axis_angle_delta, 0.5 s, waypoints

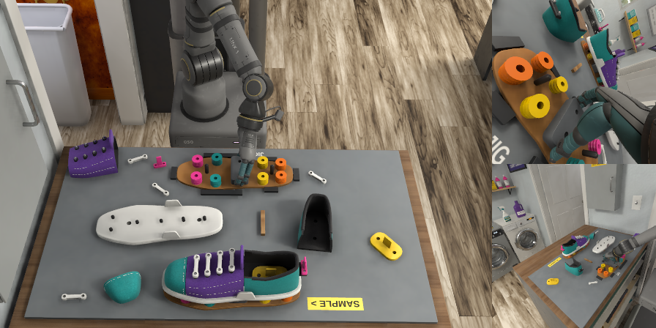R 395 115 894, -3 -29 -96, 100 1 -3, 77, tips 10 -9 103, 17 80 105, 3 81 105. Base. Camera 1359 125 1997, -67 0 -75, -1 100 1

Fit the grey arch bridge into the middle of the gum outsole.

position: -0.1 -0.3 -0.9; rotation: -0.71 0.70 0.01 0.8; gripper: 6.5; thumb: 0.0 0.5 0.1; index: 0.0 -0.3 0.0; middle: 0.0 -0.1 0.0
